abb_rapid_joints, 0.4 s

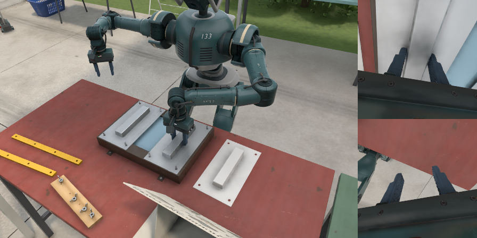R joints 103 92 -90 125 -83 101 -3, 314 -396 144, 0 -1 -100, 59 -81 0, 57. L joints 87 31 -89 93 87 -90 60, 484 119 66, 0 0 -100, -4 -100 0, 42. Torso joints 316. Base. Camera 1119 521 842, -63 -40 -66, -49 87 -5
T_ROB_R: MoveAbsJ [103.5,92.2,-90.4,124.8,-83.1,101.3,-3.0], vmax, fine, tool0;
T_ROB_R: g_MoveTo 57.2;
T_ROB_L: MoveAbsJ [87.0,31.4,-89.0,93.2,87.5,-89.6,59.7], vmax, fine, tool0;
T_ROB_L: g_MoveTo 42.5;
Set_torso [315.8];
Set_base [0.0,0.0,0.0];

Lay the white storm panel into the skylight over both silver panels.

T_ROB_L: MoveAbsJ [86.9,31.4,-89.0,93.2,87.4,-89.5,59.7], vmax, fine, tool0;
T_ROB_L: g_MoveTo 57.6;
